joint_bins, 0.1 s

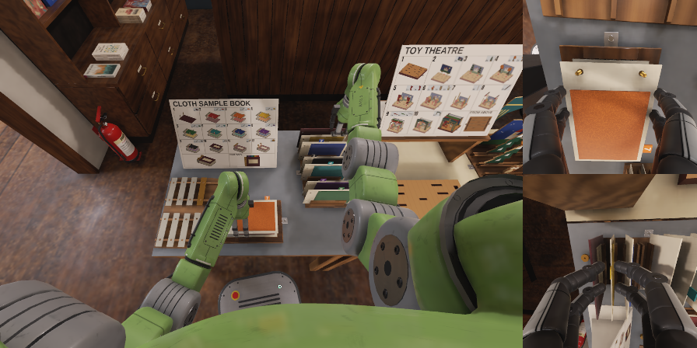R joints 22 33 36 26 146 110 -48, 631 -416 974, 9 -1 -100, -98 16 -9, 12, tips 18 -14 147, 18 14 147, -18 14 146, -18 -14 147. L joints -31 -22 47 73 141 119 -18, 378 10 861, 0 -3 -100, 99 -16 1, 124, tips 18 70 147, 18 -70 148, -18 -70 147, -18 70 147. Torso joints 816. Base. Head -10 60. Camera 100 -13 1646, 49 -9 -87, -17 -98 0

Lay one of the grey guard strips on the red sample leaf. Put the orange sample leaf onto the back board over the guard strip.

128 128 128 128 128 128 128 23 128 128 128 128 128 128 128 128 128 128 128 128 128 130 125 127 130 124 130 221 128 128 128 128 128 128 128 128 128 128 128 128 128 128 128 128 128 128
